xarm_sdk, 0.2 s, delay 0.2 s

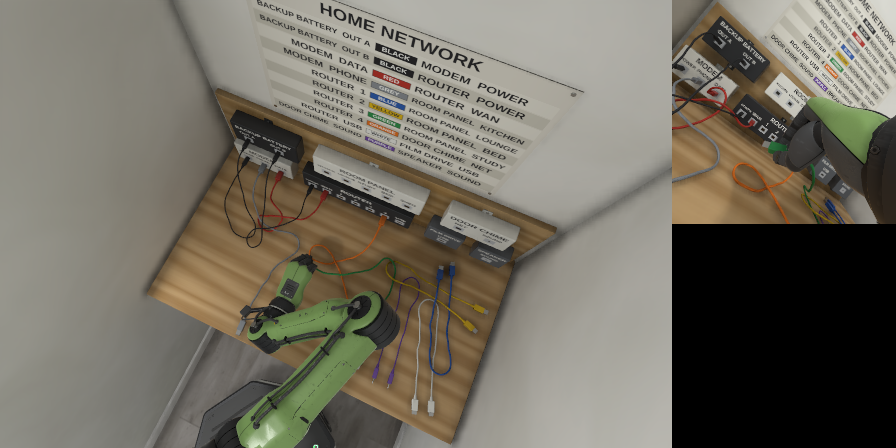R 365 -476 916, 27 -60 -75, 44 -62 65, 4, tips 17 33 124, 16 59 126, 7 45 62, -11 44 55. Base. Camera 95 -395 2063, 26 -17 -95, -55 -84 -1
arm.set_servo_cartesian([364.6, -475.8, 916.1, 139.1, 5.4, 30.3])
arm.set_gripper_position(33)
arm.move_thumb(16.8, 33.3, 123.7)
arm.move_index(15.6, 58.9, 126.0)
arm.move_middle(6.7, 45.2, 62.1)
arm.move_ring(-10.8, 43.7, 55.3)
base.move(0.0, 0.0, 0.0)

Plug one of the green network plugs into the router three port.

arm.set_servo_cartesian([363.5, -476.2, 915.9, 139.1, 5.4, 30.3])
arm.set_gripper_position(0)
arm.move_thumb(17.6, 45.4, 120.2)
arm.move_index(17.8, 45.1, 121.4)
arm.move_ring(-10.3, 43.1, 55.4)
base.move(0.0, 0.0, -0.1)
